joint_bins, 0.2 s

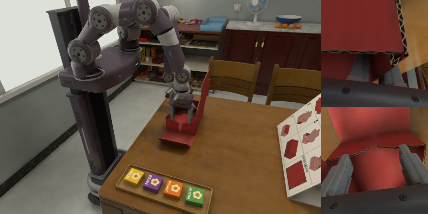R joints -14 42 27 89 0 23 -77, 453 -93 874, 0 0 -100, -100 -1 0, 74. L joints -22 49 33 102 30 -40 -11, 471 101 830, 59 11 -80, 1 99 14, 18. Torso joints 767. Base. Camera 660 -858 1432, -32 79 -53, 93 36 -3

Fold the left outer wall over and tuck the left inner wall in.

128 128 128 128 128 128 128 201 128 128 128 128 128 129 128 29 128 128 128 128
